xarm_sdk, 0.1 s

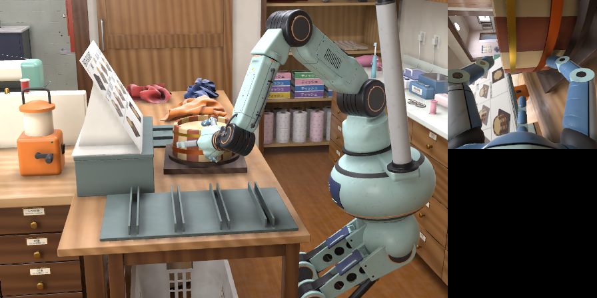R 477 82 104, 45 -85 -28, 34 45 -83, 100, tips 0 -60 146, 49 24 147, -52 30 146. Base. Camera 430 1840 633, -2 -95 -30, -100 2 0
arm.set_servo_cartesian([477.2, 82.4, 103.6, -108.5, 29.5, -161.6])
arm.set_gripper_position(600)
arm.move_thumb(0.0, -59.8, 146.5)
arm.move_index(48.7, 24.2, 147.1)
arm.move_middle(-52.1, 30.1, 146.2)
base.move(0.0, 0.0, 0.0)

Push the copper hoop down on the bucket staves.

arm.set_servo_cartesian([476.3, 87.7, 104.6, -108.3, 29.5, -161.4])
arm.set_gripper_position(611)
arm.move_thumb(0.0, -60.1, 146.5)
arm.move_index(50.7, 28.1, 147.1)
arm.move_middle(-52.4, 30.2, 146.2)
